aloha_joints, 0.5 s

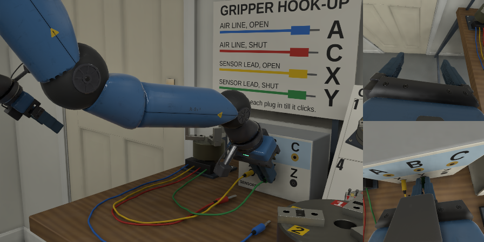R joints 16 25 56 11 -43 -17, 701 -362 908, 65 -4 -76, -7 -100 0, 10. L joints 3 -13 115 8 -55 163, 515 212 988, 73 -8 -68, -18 -98 -8, 94. Torso joints 806. Base. Camera -96 -754 1209, 76 62 -20, 63 -78 -1
[0.052, -0.222, 2.003, 0.147, -0.965, 2.837, 1.00, 0.278, 0.445, 0.984, 0.200, -0.749, -0.304, 0.11, 0.806, 0.000, 0.000, 0.000]

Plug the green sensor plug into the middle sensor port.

[0.050, -0.213, 1.992, 0.145, -0.967, 2.839, 1.00, 0.275, 0.486, 0.915, 0.208, -0.704, -0.312, 0.00, 0.806, 0.000, 0.000, 0.000]
